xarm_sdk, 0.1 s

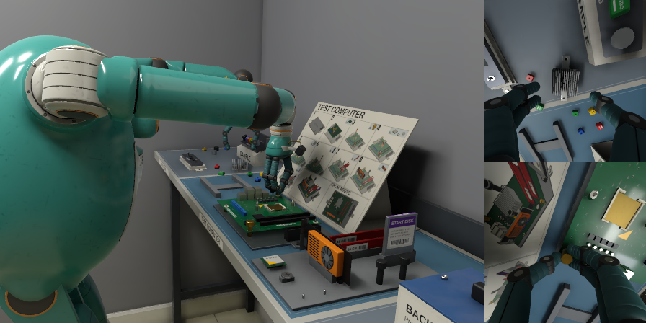R 527 17 893, -1 -1 -100, -90 -43 1, 7, tips 0 -13 145, 12 10 146, -12 11 147. L 554 397 939, -1 1 -100, 94 -33 -1, 75, tips 0 47 145, 12 -46 146, -12 -46 147. Base. Camera 45 -966 1223, 35 91 -23, 94 -35 2
right.set_servo_cartesian([526.9, 17.3, 893.3, 179.4, -0.1, -64.8])
right.set_gripper_position(45)
right.move_thumb(0.0, -13.2, 145.1)
right.move_index(11.5, 10.4, 146.1)
right.move_middle(-11.5, 10.9, 146.9)
left.set_servo_cartesian([554.1, 396.5, 938.6, -179.4, -0.4, 70.5])
left.set_gripper_position(508)
left.move_thumb(0.0, 46.7, 145.5)
left.move_index(11.5, -46.0, 146.5)
left.move_middle(-11.5, -45.6, 147.0)
base.move(0.0, 0.0, 0.0)

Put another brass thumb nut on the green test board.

right.set_servo_cartesian([527.8, 16.2, 892.3, 179.9, -0.2, -91.3])
right.set_gripper_position(0)
right.move_thumb(0.0, -0.8, 139.6)
right.move_index(11.5, 1.4, 142.2)
right.move_middle(-11.5, -0.2, 142.3)
left.set_servo_cartesian([554.4, 396.7, 938.2, -179.4, -0.4, 70.5])
left.set_gripper_position(511)
left.move_thumb(0.0, 46.5, 145.4)
left.move_index(11.5, -45.4, 146.9)
left.move_middle(-11.5, -45.5, 146.9)
